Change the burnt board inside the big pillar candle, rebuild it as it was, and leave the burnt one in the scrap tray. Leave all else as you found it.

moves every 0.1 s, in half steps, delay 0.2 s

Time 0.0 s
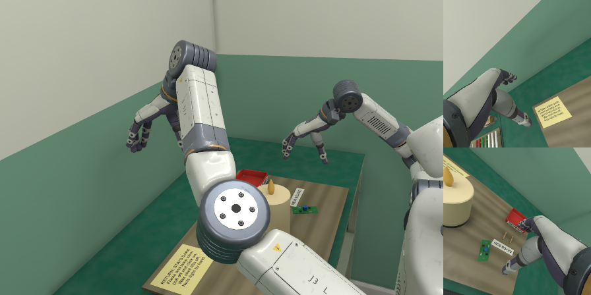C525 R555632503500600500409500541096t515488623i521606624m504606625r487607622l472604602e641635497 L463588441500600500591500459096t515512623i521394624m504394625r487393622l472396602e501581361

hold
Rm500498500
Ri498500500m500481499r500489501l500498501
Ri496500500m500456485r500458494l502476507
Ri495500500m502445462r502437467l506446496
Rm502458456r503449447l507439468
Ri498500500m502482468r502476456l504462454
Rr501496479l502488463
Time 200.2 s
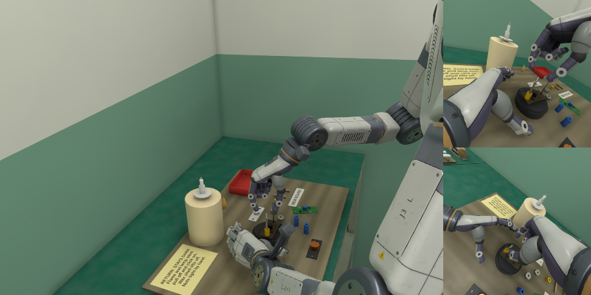C525 R521643457496598480401499515018t515524624i515570625m507543574r490540566l478539559e623605497 L517662451536550579584520449096t515524616i521382616m505381618r488381614l472385594e546601337

R500568500t500503500i500495500
R500552500t500503500i500495500
R502536499i500494500
R500518500t500503500i501494500
R500508500t500503500i501494500
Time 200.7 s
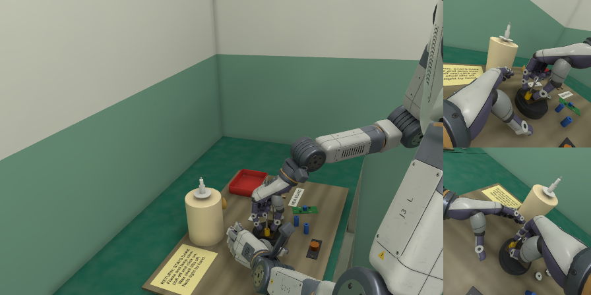C525 R521658457497598479401500515009t515529624i515562626m507543574r490540566l478539559e625606494 L517662451536550579584520449096t515524616i521382616m505381618r488381614l472385594e546601337

Rt500503500i501494500
Rt499503500i500494500
Rt499501500i500497499
Rt500505498i501494497m500500499r500500499
Rt501510497i502490495m500500497r500500497l501501498
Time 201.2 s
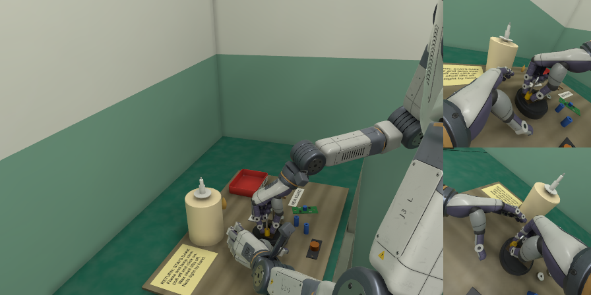C525 R521659457497598479401500515004t515531624i516556627m507543574r490540566l478539559e625607494 L517662451536550579584520449096t515524616i521382616m505381618r488381614l472385594e546601337

R500492500t501511497i502489496l501501497
R500476500i502489496m500500497r500500497
R500456500m500500497r500500497l501500498
R500436500m500500497r500500497l500500498
R500422500m500500497r500500497l500500498
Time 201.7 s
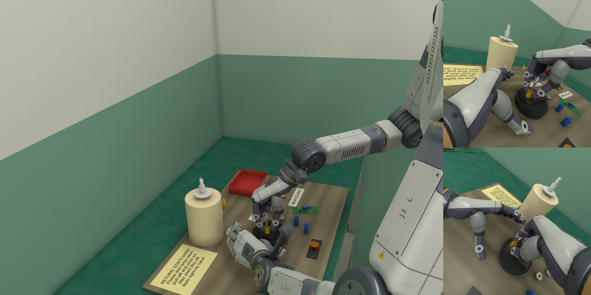C525 R521655457497598479401500515002t515533624i516556625m507543570r490540562l479539556e625606494 L517662451536550579584520449096t515524616i521382616m505381618r488381614l472385594e546601337

R500418500
R521436510m500500497r500501497l500501498
R557468532e549480542
R589498549t501510497m500500497l500501498e588470554
R599510557m500501498r500501498e603462555
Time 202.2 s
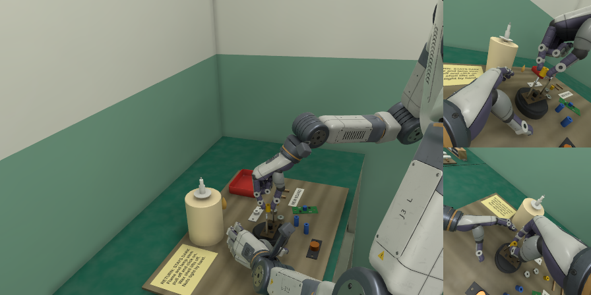C525 R526640459497598480401500515002t515533624i516556625m507543566r490541558l479540553e627604500 L517662451536550579584520449096t515524616i521382616m505381618r488381614l472385594e546601337

R598520555e604456549
R594532553m500501498r499501499l500501499e599448545
R587548548
R578564542
R562578533
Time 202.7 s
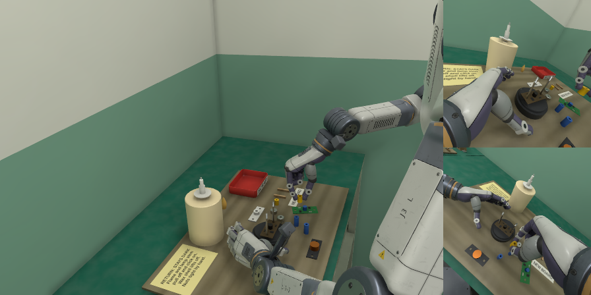C525 R549646473497598479401500515003t515533624i516556625m507545563r490542556l478542551e652593511 L517662451536550579584520449096t515524616i521382616m505381618r488381614l472385594e546601337

R544584524
R523576513
R511556505
R501532502
R500514500
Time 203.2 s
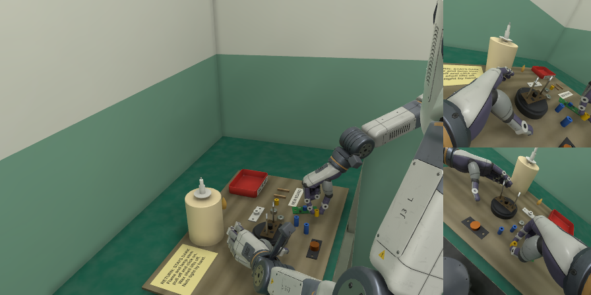C525 R559663478497598479401500515003t515533624i516556625m507545562r490542556l478542551e659590510 L517662451536550579584520449096t515524616i521382616m505381618r488381614l472385594e546601337

hold
hold
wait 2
R500506500
R503514501
R503516501
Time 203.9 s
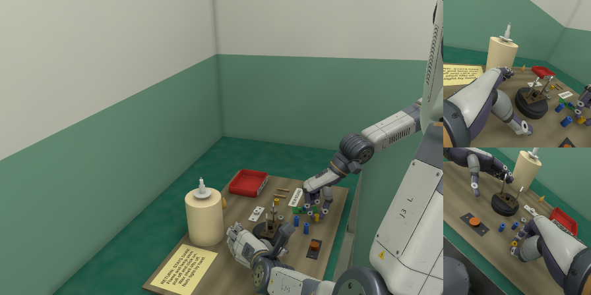C525 R559665478497598479401500515003t515533624i516556625m507545562r490542556l478542551e659591509 L517662451536550579584520449096t515524616i521382616m505381618r488381614l472385594e546601337

R500512500
hold
R500502500
hold
Rt502510497r500501500
hold
Rt501505499i501495499
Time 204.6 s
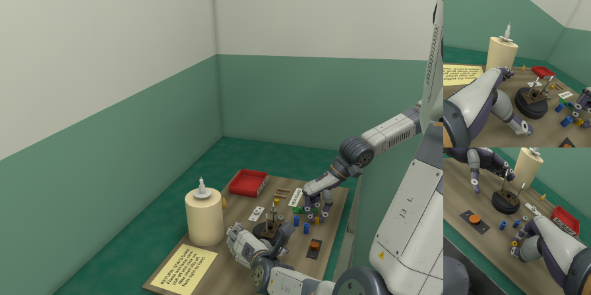C525 R559668478497598479401500515003t515533624i516556625m507545562r490542556l478542551e659592509 L517662451536550579584520449096t515524616i521382616m505381618r488381614l472385594e546601337

R500502500t499500500i500499500r500499500
Rt499498500i500502500
Rt499496500i499504500
R500502500t500491500i499512499m500500502r500499502l500499501
Rt500492500m500499507l501497503
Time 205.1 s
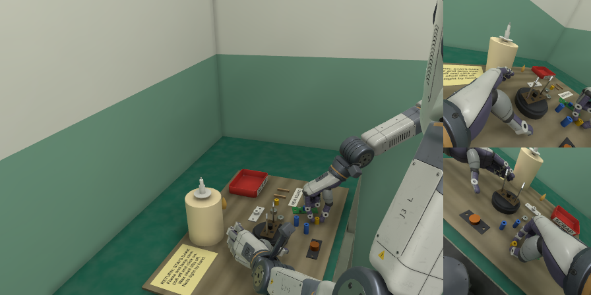C525 R559668478497598479401500515005t515531624i516557626m507545562r490542556l478542551e659592509 L517662451536550579584520449096t515524616i521382616m505381618r488381614l472385594e546601337

Rt500497500m500499505r500499506l501498505
Rt500501500m499499507l501499503
Rm499500506l500500502
R500496500t499500500r500500502l500500502
R500480500t500499500r500500502
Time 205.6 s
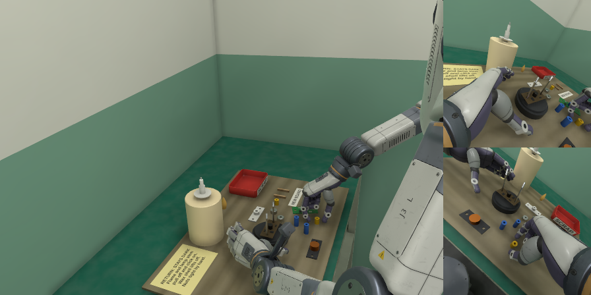C525 R559668478497598479401500515016t515525624i515569625m506543570r490540562l479539555e659592509 L517662451536550579584520449096t515524616i521382616m505381618r488381614l472385594e546601337

R497456499501498502500r500500502
R487424494506486501500m500500501r500500502l501500502
R472404487508472502500r500500502
R444408477511464502500
R423426467513462501500l500500501
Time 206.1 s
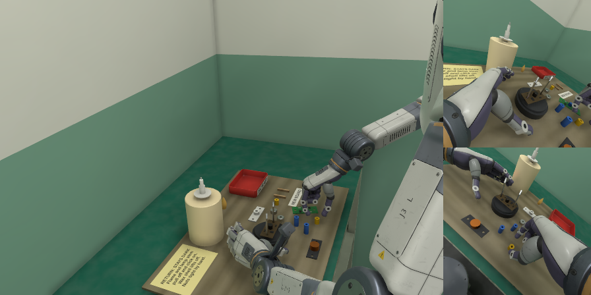C525 R558658477497598482400499509017t515524624i515569625m506543574r490540565l479539558e657588515 L517662451536550579584520449096t515524616i521382616m505381618r488381614l472385594e546601337

R403446458513462501500
R396462454513462501500
R398480454511462502500
R408488458511462502500
R430496470511464502500
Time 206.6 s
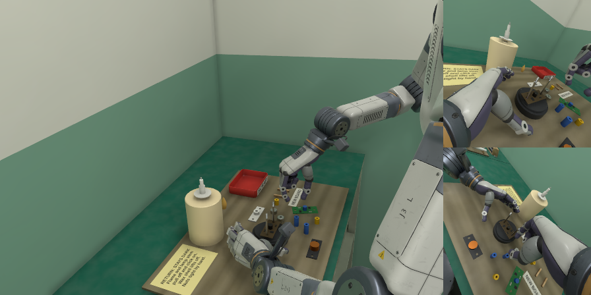C525 R537643469500600492403498477017t515524624i515569625m506543574r490540566l478539559e631592518 L517662451536550579584520449096t515524616i521382616m505381618r488381614l472385594e546601337

R451498480511466502500
R476500489508478502500
hold
hold
R500500500498500501500
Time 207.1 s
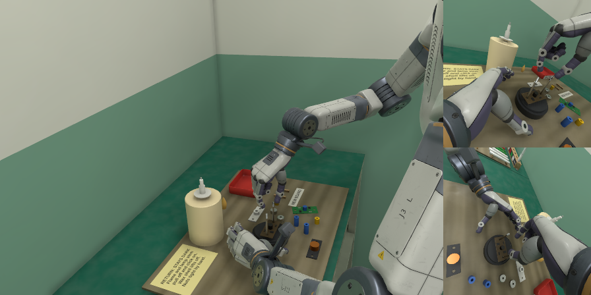C525 R524642463500600500412500453017t515524624i515569625m506543574r490540566l478539559e616591517 L517662451536550579584520449096t515524616i521382616m505381618r488381614l472385594e546601337

hold
hold
hold
hold
hold
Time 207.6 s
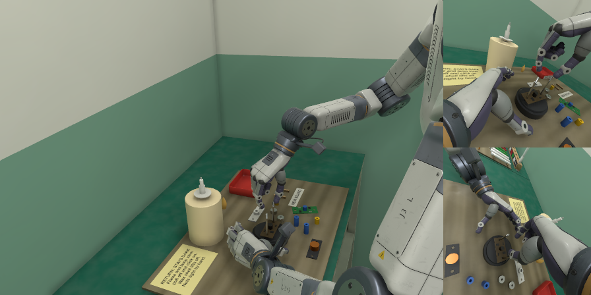C525 R524642463499600500412499453017t515524624i515569625m506543574r490540566l478539559e616591517 L517662451536550579584520449096t515524616i521382616m505381618r488381614l472385594e546601337

hold
R500532500t500504500i500497500
R500562500
R502578499t500504500
R500570500t500504500i500497500
R500556500t500504500
R500540500i500497500
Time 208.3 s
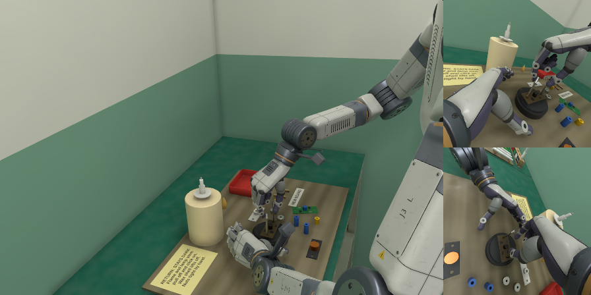C525 R524653463500600500412500453012t515528624i516567625m506543574r490540566l478539559e617594514 L517662451536550579584520449096t515524616i521382616m505381618r488381614l472385594e546601337

Rt500503500i500497500
R500506500t500503500i500497500
Rt500504500i500497500
Ri500497500
Rt500499500i500497500
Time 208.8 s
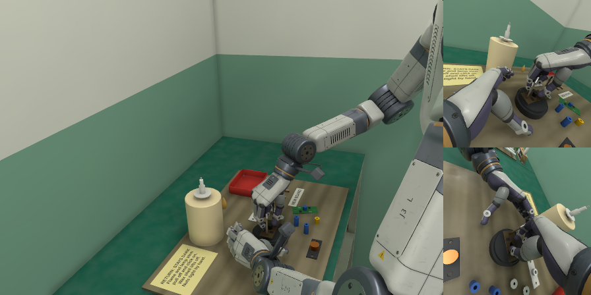C525 R524660463500600500412499453005t515533624i516563625m506543574r490540566l478539559e617595512 L517662451536550579584520449096t515524616i521382616m505381618r488381614l472385594e546601337

Ri500496500
Ri500496500
Ri500496500
hold
R500492500t500505499i500497499
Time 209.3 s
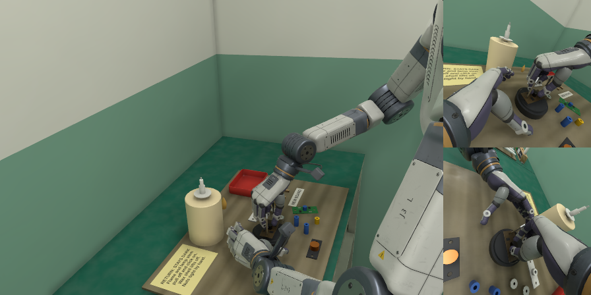C525 R524660463499600500412499453004t515532624i516558625m506543574r490540566l478539559e617595512 L517662451536550579584520449096t515524616i521382616m505381618r488381614l472385594e546601337

R500478500t501510497i501494497m500500497r500500498l500500498
R500456500t501513496i502491496r500500497l501500497
R500434500m500500497
R500420500m500500497r500500497l501501497
R500416500i501490497m500500497r500500497
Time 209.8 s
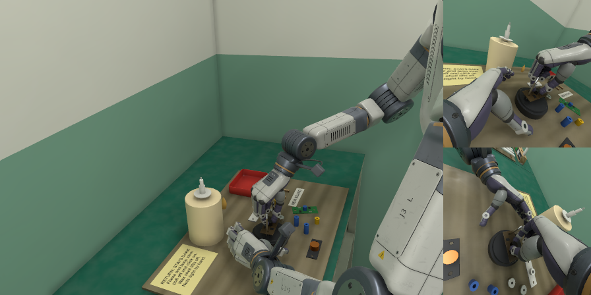C525 R524654463499600500412499453001t515534624i516557625m506544572r490540564l479539557e617594514 L517662451536550579584520449096t515524616i521382616m505381618r488381614l472385594e546601337

R495434522m500500497l501501498
R489464560m500500497r500500497l500500498
R486492595
R485502608t501510497m500500497r500501497l500500498
R485504608
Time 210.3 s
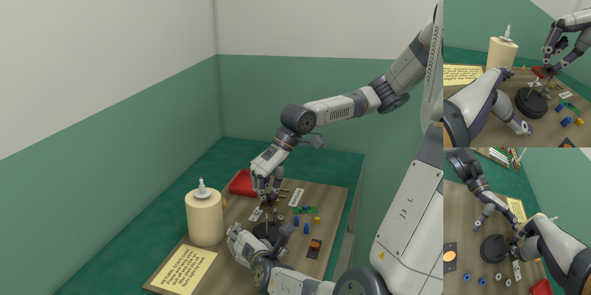C525 R523640470499600500412499453001t515534624i516557625m506544567r490540560l479540554e617587522 L517662451536550579584520449096t515524616i521382616m505381618r488381614l472385594e546601337

R484506606m500500497r500501498l500501498
R484508606
R482510607
R484516606m500501499r499501499l500501499
R484520606
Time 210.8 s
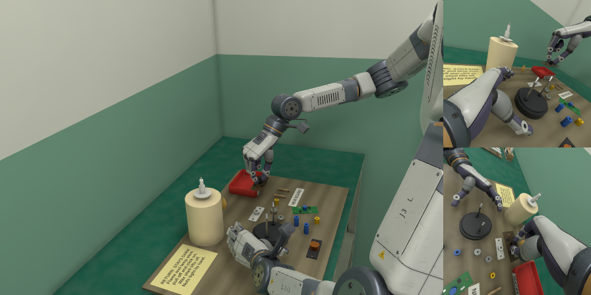C525 R519641496499600500412499453001t515534624i516557625m506544564r490541557l478541551e618580529 L517662451536550579584520449096t515524616i521382616m505381618r488381614l472385594e546601337

R486528603
R485534601
R487542590
R488550577503502501500
R491550556
